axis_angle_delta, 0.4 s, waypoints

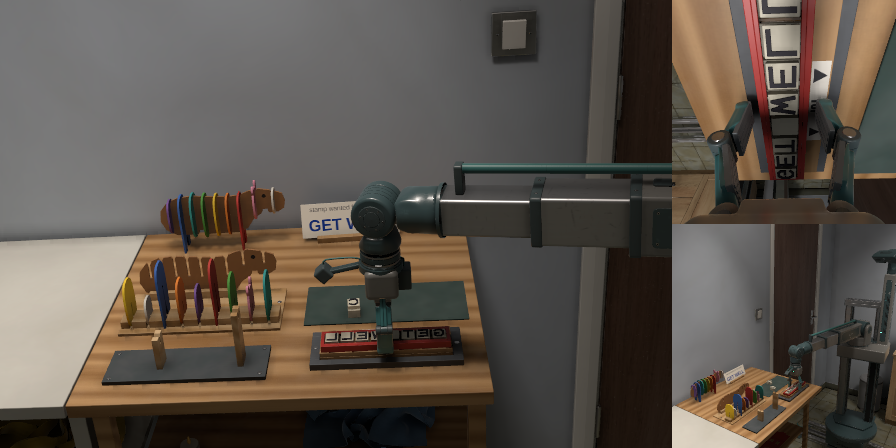R 700 -223 41, 0 0 -100, -7 -100 0, 60. Camera 765 1056 891, 0 -89 -45, -100 4 -7

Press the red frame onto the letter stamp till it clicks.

position: 0.0 0.0 0.5
